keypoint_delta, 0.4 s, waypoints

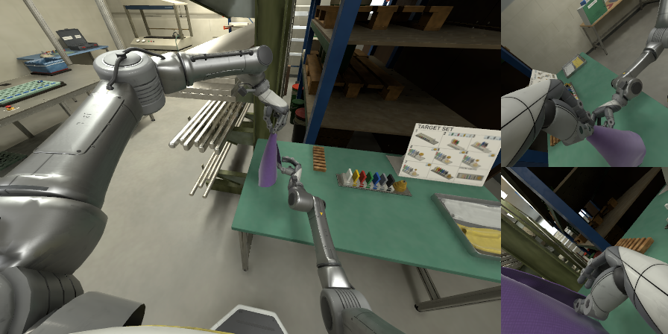R 151 554 605, -62 8 78, 79 0 62, 27, tips 15 29 134, 26 72 135, 7 72 135, -11 43 71. L 93 355 572, 0 100 1, -96 0 29, 0, tips 17 -41 134, 25 -50 134, 8 -50 135, -11 -47 60. Base. Head 10 44. Camera 728, 0 70 72, 100 0 0

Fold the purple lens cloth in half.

R500500500496500497504500503t500500500i499499500m500500499r500500500 L500500500t502481493i497508496m498508495r500501500 E500501
